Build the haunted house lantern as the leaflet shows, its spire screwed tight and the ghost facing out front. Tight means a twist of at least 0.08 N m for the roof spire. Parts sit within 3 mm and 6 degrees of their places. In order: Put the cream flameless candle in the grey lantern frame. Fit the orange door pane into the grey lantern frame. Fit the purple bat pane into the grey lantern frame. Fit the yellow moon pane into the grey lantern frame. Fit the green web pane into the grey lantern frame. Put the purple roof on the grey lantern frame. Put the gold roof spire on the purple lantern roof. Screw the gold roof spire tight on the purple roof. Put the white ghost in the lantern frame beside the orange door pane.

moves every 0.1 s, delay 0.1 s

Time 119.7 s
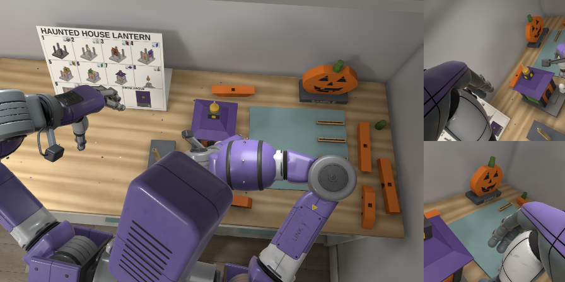C568 R509730339490595530592497539044t515517624i523577626m507577625r490540566e561672299 L439662325500600500441500419096t515512623i521394624m504394625r487393622e371665308

hold
hold
hold
hold
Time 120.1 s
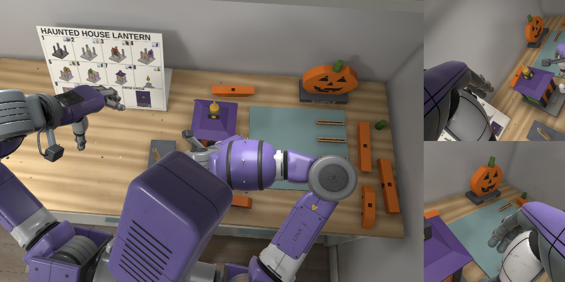C568 R509730339490595530592497539044t515517624i523577626m507577625r490540566e561672299 L439661325500600500441500419096t515512623i521394624m504394625r487393622e371665308

hold
hold
hold
hold
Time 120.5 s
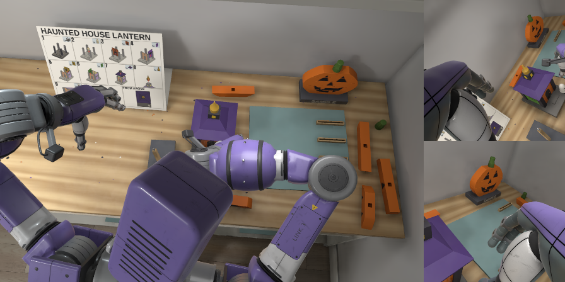C568 R509730339490595530592497539044t515517624i523577626m507577625r490540566e561672299 L439661325500600500441500419096t515512623i521394624m504394625r487393622e371665308

done
